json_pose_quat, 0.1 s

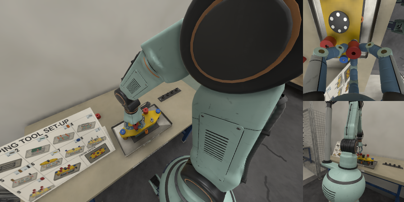R 319 77 151, 1 0 -100, -89 46 -1, 27, tips 0 -21 146, 19 11 146, -18 11 146. Base. Camera 35 166 694, 53 -37 -77, -57 -82 0
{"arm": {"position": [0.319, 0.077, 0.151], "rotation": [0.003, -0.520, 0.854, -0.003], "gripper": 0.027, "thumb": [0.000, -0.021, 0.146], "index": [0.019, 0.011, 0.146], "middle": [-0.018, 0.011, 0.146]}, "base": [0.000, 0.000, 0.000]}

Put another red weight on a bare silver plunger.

{"arm": {"position": [0.319, 0.077, 0.147], "rotation": [0.004, -0.520, 0.854, -0.003], "gripper": 0.012, "thumb": [0.000, -0.009, 0.140], "index": [0.004, 0.003, 0.138], "middle": [-0.001, 0.002, 0.137]}}
